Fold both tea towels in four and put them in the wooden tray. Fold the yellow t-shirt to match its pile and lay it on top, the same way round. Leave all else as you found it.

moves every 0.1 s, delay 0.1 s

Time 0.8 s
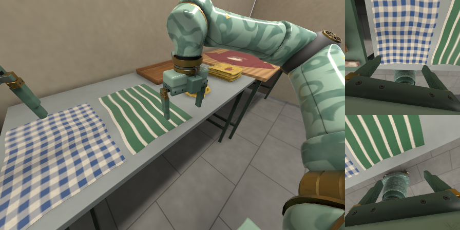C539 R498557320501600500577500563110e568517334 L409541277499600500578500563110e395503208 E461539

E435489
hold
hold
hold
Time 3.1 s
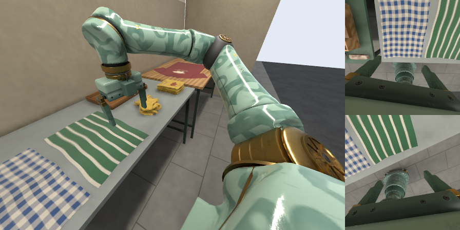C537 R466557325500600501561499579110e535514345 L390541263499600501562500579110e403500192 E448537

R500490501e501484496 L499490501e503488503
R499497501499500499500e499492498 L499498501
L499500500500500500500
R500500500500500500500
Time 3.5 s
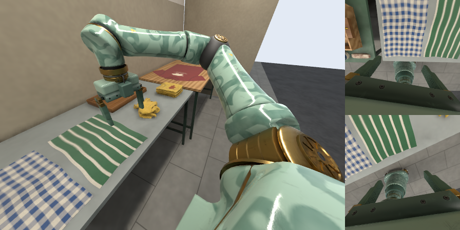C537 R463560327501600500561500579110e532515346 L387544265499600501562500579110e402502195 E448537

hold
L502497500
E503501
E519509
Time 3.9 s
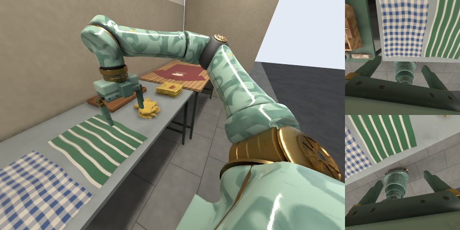C537 R463560327501600500561500579110e532515346 L386543265499600500562500579110e402502195 E448537

E549522
E583537
R501499499 E611549
E628557
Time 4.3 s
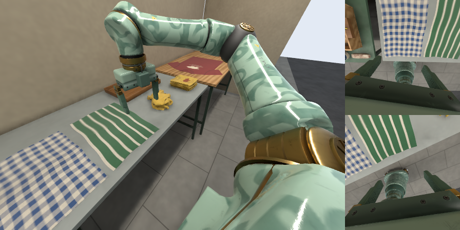C543 R487558335501600500578500563110e559512337 L398541292499600501578500562110e397500221 E462543

E629558
E615551
E588539
E552523
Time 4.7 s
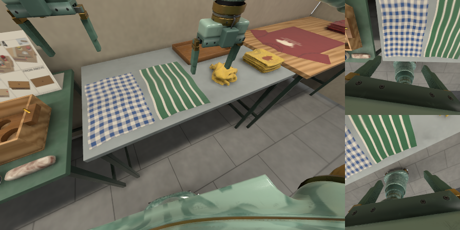C555 R539553333501600499598500519110e603508301 L440537336500600501598500519110e406496274 E490556

hold
hold
hold
hold
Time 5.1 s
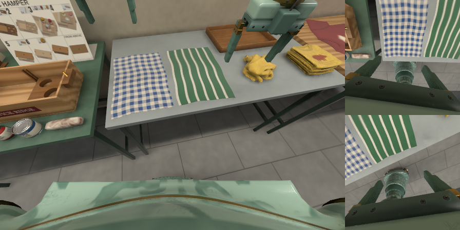C560 R556552326500600499600500501110e614506283 L460535347500600501600500501110e415494292 E500560

hold
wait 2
B502501502
B505502504
L499500500 B508504507
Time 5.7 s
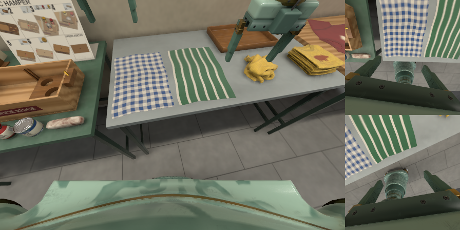C560 R557552326500600499600500501110e614506283 L460535347500600501600500500110e415494292 E500560

B511505510
B514506513
B517507514
B519508516
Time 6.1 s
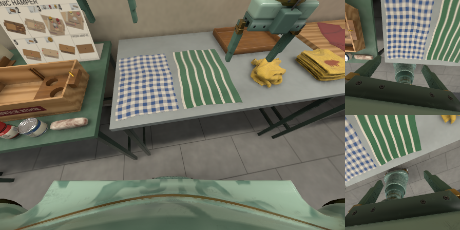C560 R557552326500600499600500501110e615506282 L460535347500600501600500500110e416494292 E500560

B520509518
B520510519
B521510519
B522510519
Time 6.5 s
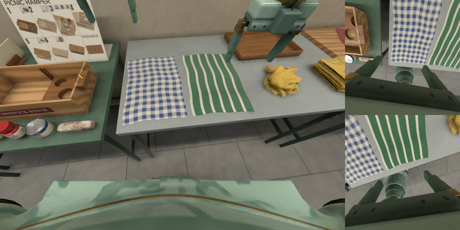C560 R557552326500600499600500501110e614506283 L460535347500600501600500500110e415494292 E500560

B522509518
B520509518
B518508517
B517508515
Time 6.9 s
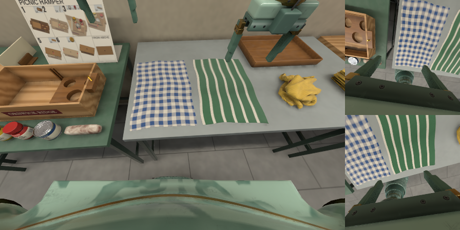C560 R557552326500600499600500501110e614506283 L460535347500600501600500500110e415494292 E500560

B515507512
B512505510
B509504508
B506503506
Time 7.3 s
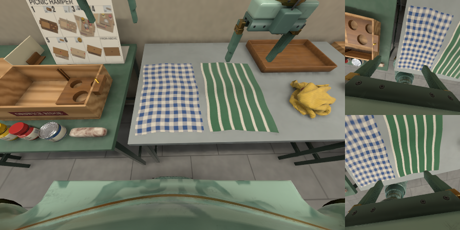C560 R557552326500600499600500501110e614506283 L460535347500600501600500500110e415494292 E500560

hold
hold
hold
hold
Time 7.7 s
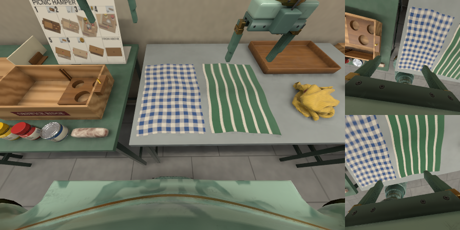C560 R557552326500600499600500501110e614506283 L460535347500600501600500500110e415494292 E500560

hold
R496500504500504500497 L501500500500504500497
R493500508500509500491 L502500500500509500491
R489501512500513500500 L503502500500513500500
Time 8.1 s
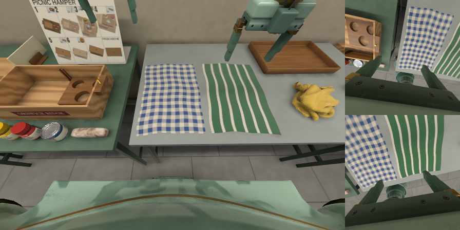C560 R556552327500600499600500497101e613506284 L461535347500600501600500496101e415494292 E500560

R486502515500515500494 L503505500500515500494
R486504516501517500500 L504507500500516500500
R487505515501517500494 L504508500500517500494
R488507514500517500500 L504511500500517500500
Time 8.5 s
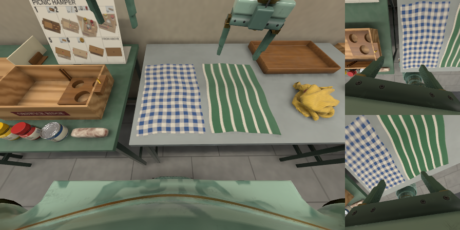C560 R550553334501600499596499473089e607507289 L462538348500600501596500473089e415497294 E500560

R488508514500517500494 L504513500500517500494
R488509513501517500500 L503515500500517500500
R489510512501517500495 L503517499500517499495
R490512511501516500500 L503518499500517499500
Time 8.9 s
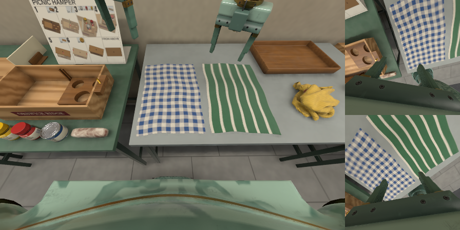C560 R544558340501600499584499446078e600510295 L464545348500600501584500446078e414504297 E500560

R490513511500516500494 L503520500500517500494
R491514510500517501500 L503521500500516500500
R492515509501517500494 L502522500500516500494
R492516508501517500500 L502524499500517500500
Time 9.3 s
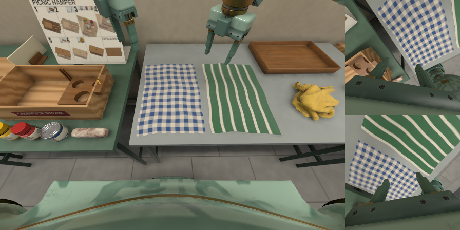C560 R540565345500600499568499426066e595514299 L465555348500600500568500426066e413512299 E500560

R492517508501517500494 L502525499500517500494
R494518507500517500500 L502526499500517500500
R495519506500516500494 L502527500500517500494
R495520506501516500500 L502528500500517500500
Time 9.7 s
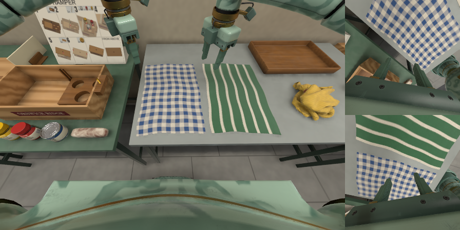C560 R537573348500600499546499411054e592520302 L466567348500600500546500411054e412522301 E500560

R495521505501517500494 L502529499500516500494
R496522503500517500500 L501529499501516499500
R498522503500517500495 L500530499501517499495
R498523502501517500500 L500530499500517500500
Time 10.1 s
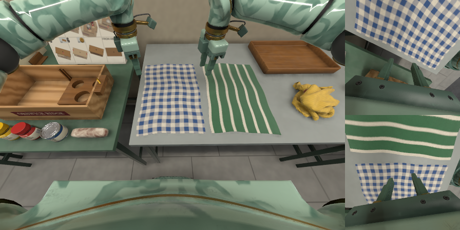C560 R535583351501600499522499402043e590526303 L467580348501600500522500402043e411532302 E500560

R498524501501516500497 L501531500500516500497
R499526500501512500500 L501532500500513500500
R500530500500508500500 L500535499500509500500
R500538500500504500500e499527499 L500540499
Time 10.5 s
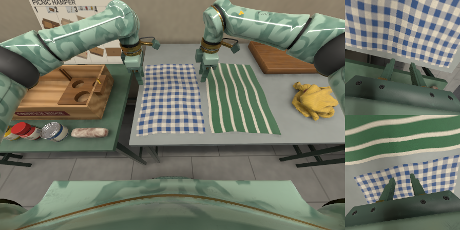C560 R534593351501600500504500400040e589532304 L467593349500600500503500400040e412540301 E500560

R500544499 L500543499
R501537499 L501535499501500500500
R501524499 L500523499
R500511499 L500510499
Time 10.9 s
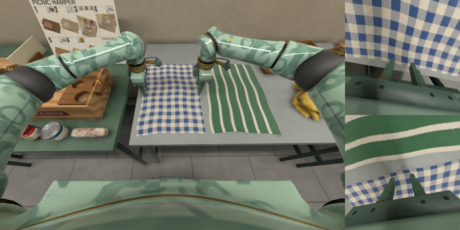C560 R535609351500600500501500400040e588543303 L467609348500600500501500400040e413551300 E500560

L500503499
hold
hold
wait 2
L500498499
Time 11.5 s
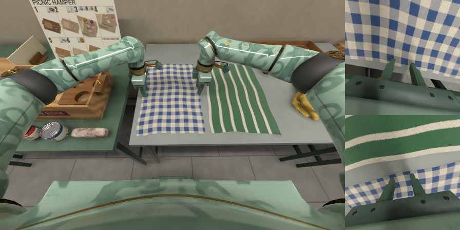C560 R535611351500600500501500400040e588545303 L467611349500600500501500400040e413553300 E500560

R500498499
hold
hold
hold
R500503498 L500502500
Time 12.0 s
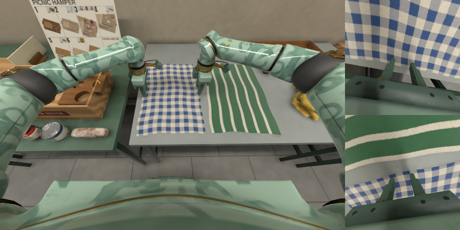C560 R535611351500600500501500400040e588544303 L467611348500600500501500400040e413553300 E500560

R499506497 L500506500
R498508496 L500508499
R498507496 L500507499
R499504497
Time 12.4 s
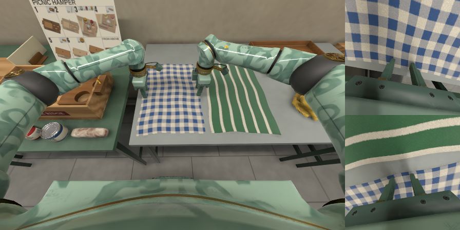C560 R534614350500600500501500400040e588546303 L467614348500600500501500400040e413554299 E500560

hold
hold
R500501500 L500501500
R500503500 L500503500
R500503499 L500504499
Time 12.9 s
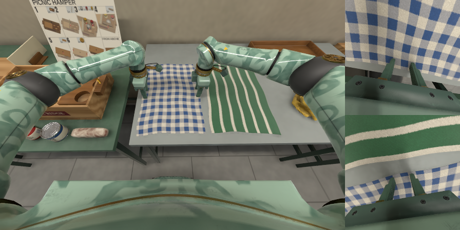C560 R534615350500600500501500400040e588547303 L467615348500600500501500400040e414555299 E500560

R500503500 L500504499
L500505499
hold
hold
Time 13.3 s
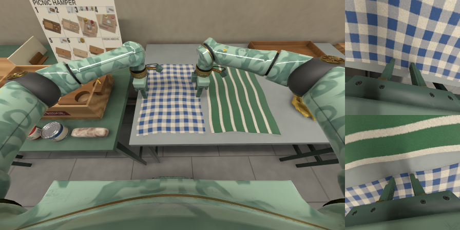C560 R534616350500600500501500400040e587547303 L467615349500600501501501400040e414555300 E500560

R501502500500500500492 L500503499499500500492
R501502500500500500490 L500502499499500500490
R500502500500500500492 L500502499500500500490
L500502499500500500494
hold
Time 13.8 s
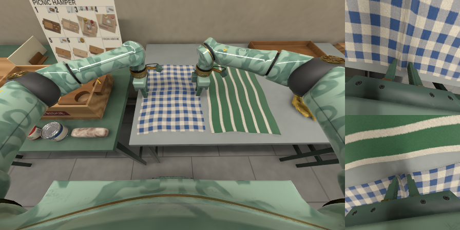C560 R534616350500600500501500400024e588547303 L467615349500600500501500400029e414555299 E500560

hold
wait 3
R500502500500500500492 L499502500500500500492
hold
hold
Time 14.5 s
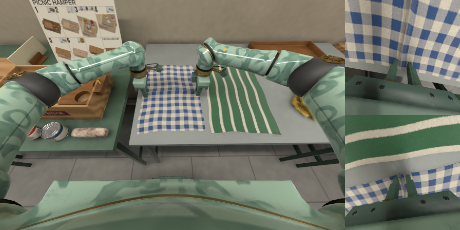C560 R534616350500600500501500400016e588547303 L467615349500600501501501400016e414555299 E500560

hold
L500502499
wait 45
R500502500500501500493 L500502499499500500493
hold
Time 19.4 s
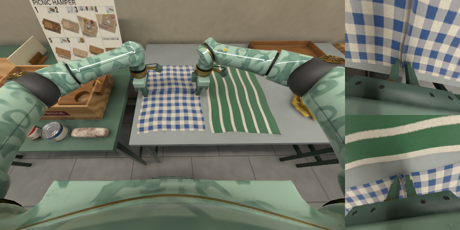C560 R534616350500600500501500400008e588547303 L467615349500600500501500400009e414555299 E500560

L499502500500500500497
hold
L499502500500500500506
hold
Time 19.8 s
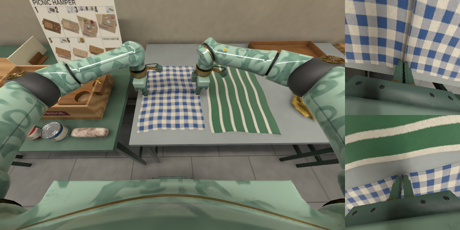C560 R534616350500600500501500400008e588547303 L467615349500600500501500400008e414555299 E500560

R501502500500500500495 L500502499500500500495
hold
hold
hold
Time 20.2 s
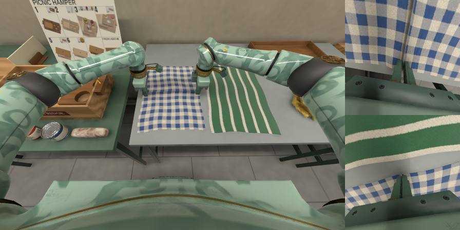C560 R534616350500600500501500400002e588547303 L467615349500600501501501400008e414555299 E500560

hold
hold
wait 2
R500494499 L499494500
R500485500 L499485500
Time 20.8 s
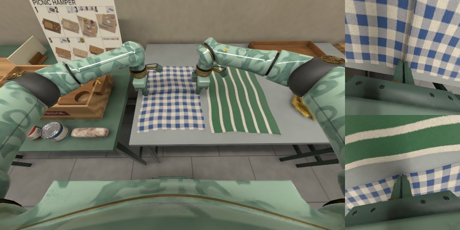C560 R534615350500600499501499400002e588547303 L467615348500600500501500400003e413554299 E500560

R500474501 L500474501
R500467501 L500466501
R500465502501500500500 L500465502
R500465503 L500466504
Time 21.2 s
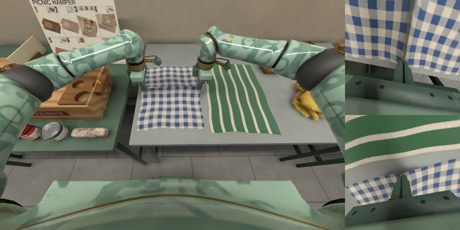C560 R534606350500600500501500400002e589541304 L467605349501600501501501400003e412549300 E500560

R500466505502500500500 L500467505502500501500
R500466507503500500500 L500467507503500500500
R500466509504500500500 L500467509503500500500
R500467510504500500500 L499467511503500500500
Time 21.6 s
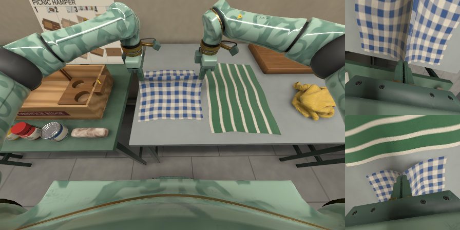C560 R534589353500600504501504400002e589530304 L467588352500600504501504400003e413538302 E500560

R500468512503500500500 L499467512504500500500
R500467514503500500500 L499467514504500501500
R500467516504500500500 L499468516504500501500
R501468518504500500500 L500468518504500500500
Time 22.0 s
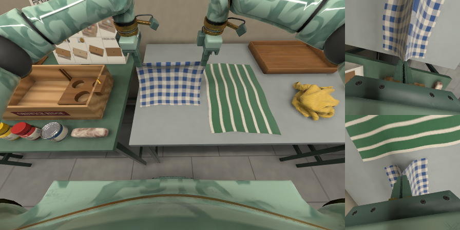C560 R534576358500600508501508400002e587524304 L466575357500600508501508400003e415532303 E500560

R501469519504500499500 L500469520504500500500
R500470519504500499500 L499471519504500500500
R500476515503500500500 L499477515
R501485510502500500500 L499484510502500501500
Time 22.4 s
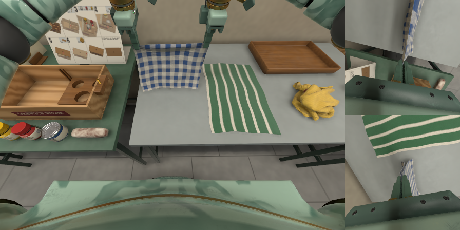C560 R534563366500599513501513401002e581516304 L466562365500599513501513401003e420525304 E500560

R501493505 L500492505
hold
hold
hold
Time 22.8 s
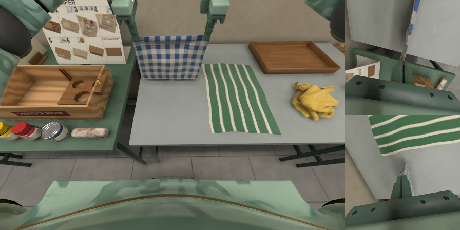C560 R534559369500599514501514401002e578514305 L466558368500599515501515401003e423523305 E500560

hold
hold
hold
hold
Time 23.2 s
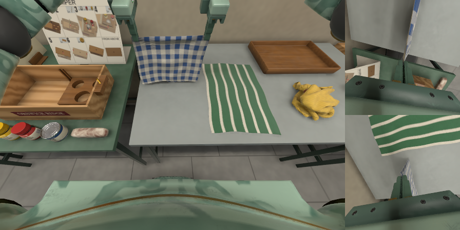C560 R534559369500599515501515401002e578514305 L466558368500599515501515401003e423523305 E500560

hold
hold
hold
hold
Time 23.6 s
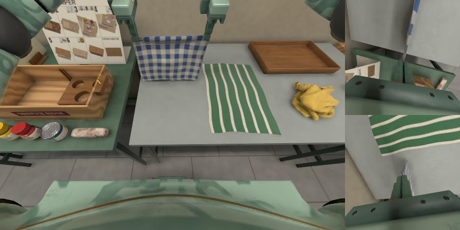C560 R534559369500599515501515401002e578514305 L466558368500599515501515401003e423523305 E500560

hold
hold
hold
hold
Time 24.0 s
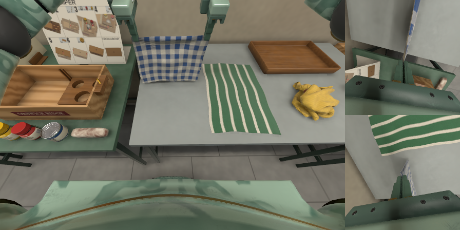C560 R534559369500599515501515401002e578514305 L466558368500599515501515401003e423523305 E500560

hold
hold
hold
hold
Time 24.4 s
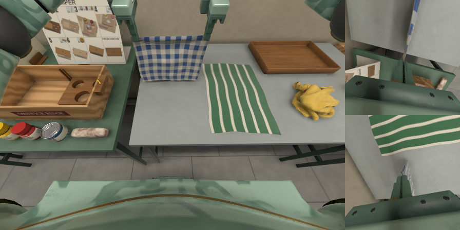C560 R534559369500599515501515401002e578514305 L466558368500599515501515401003e423523305 E500560

hold
hold
hold
hold
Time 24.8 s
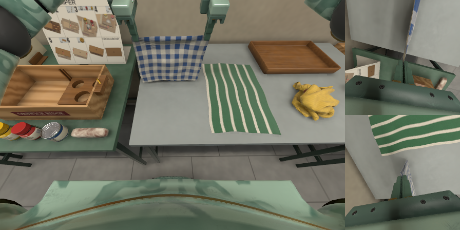C560 R534559369500599515501515401002e578514305 L466558368500599515501515401003e423523305 E500560

hold
hold
hold
hold
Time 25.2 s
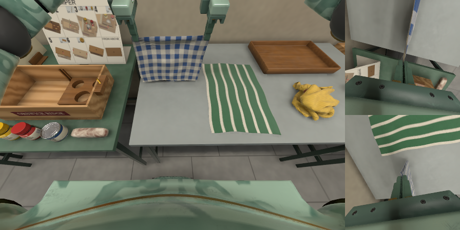C560 R534559369500599515501515401002e578514305 L466558368500599515501515401003e423523305 E500560

hold
R501502494501500500500 L500503494501500500500
R501507488502500500500 L501507488502500500500
R501511482503500500500e523511496 L501511483503500500500
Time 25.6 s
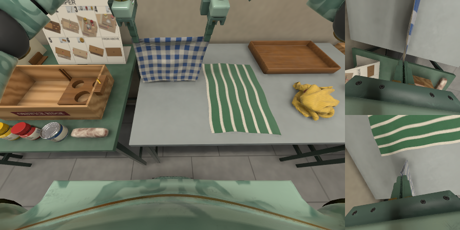C560 R534560367500599516501516401002e582515304 L467559366500599516501516401003e420524304 E500560

R501514477503500500500 L501514479504500500500
R501515476503500500500 L501516476503500500500
R501516476503500500500 L500516476503500500500
R500516476503500500500 L500516475503500500500
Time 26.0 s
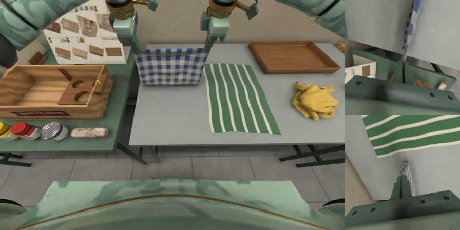C560 R534566358500598521501521402002e590519302 L467565358500598521501521402003e413527302 E500560

R500517476503500500500 L500517475503500500500
R500517476503500500500 L499517476503500500500e485513493
R500517476503500500500 L500517476503500500500
R500517478503500500500 L500517477503500500500
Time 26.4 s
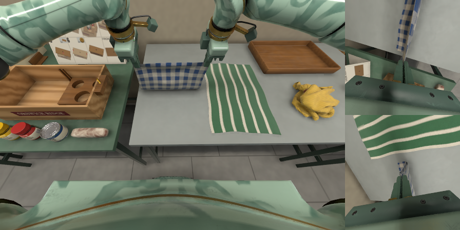C560 R535575347500596527501527404002e599525299 L467574346500596527501527404003e404533298 E500560

R500518478503500500500 L500518477503500500500
R500518478503500500500 L500518477503500500500
R500518478503500500500 L500517478503500500500
R500518478503500500500 L500518478503500500500
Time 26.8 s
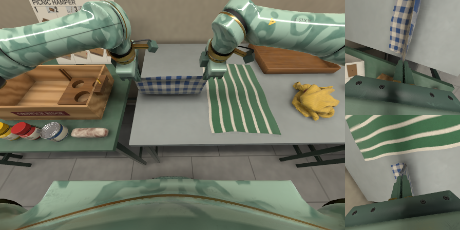C560 R535583337499595532501532405002e604530297 L467582337500595532501532405003e399537295 E500560

R501519478503500499500 L500519478503500500500
R500519479503500499500 L500519479503500500500
R500519479503500500500 L500518479503500500500
R500519479504500500500 L500518478503500501500
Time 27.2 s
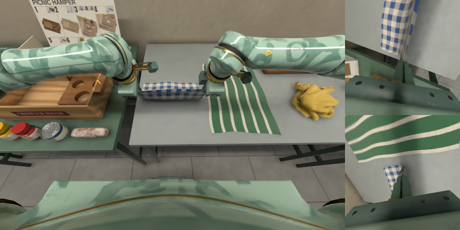C560 R535591328500593536501536407002e606534295 L467590327500593537501537407003e396542293 E500560

R500518479504500500500 L500518479503500501500
R500519479503500500500 L499520479503500500500
R500520480503500500500 L499520480503500500500
R500520481504500500500e497507501 L500520480504500500500
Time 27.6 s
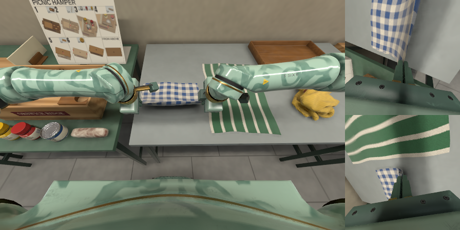C560 R535599320499591541501541409002e607538295 L467598320500591541501541409003e395546291 E500560

R500521481504500500500e494497504 L501520481504500500500
R499521482504500500500e483477512 L500521481503500500500
R499520483503500500500e468455519 L500521483503500500500
R499516487502500500500e461453518 L500516487503500500500
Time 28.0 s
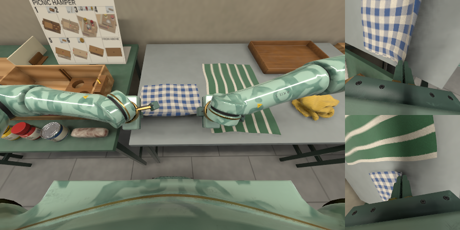C560 R534609311499588547501547412002e599530300 L467609311499589546501546411003e395556288 E500560

R502510492501500499500e465463512 L500510491
R503504496e480480505 L500505495501501500500
R502501498e494494501
Re499499500
